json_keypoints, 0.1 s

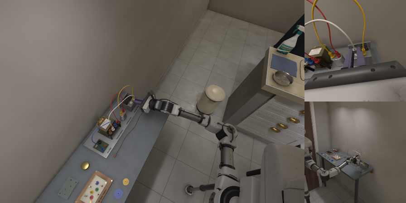R 822 -363 136, 93 -6 -36, -6 -100 3, 10. Base. Camera 575 115 960, 15 -53 -84, -92 -38 7
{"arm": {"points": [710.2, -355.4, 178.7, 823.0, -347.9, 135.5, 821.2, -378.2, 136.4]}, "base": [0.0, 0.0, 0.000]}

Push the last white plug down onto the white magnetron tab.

{"arm": {"points": [722.8, -356.3, 159.3, 838.0, -357.2, 124.2, 836.1, -377.1, 124.2]}}
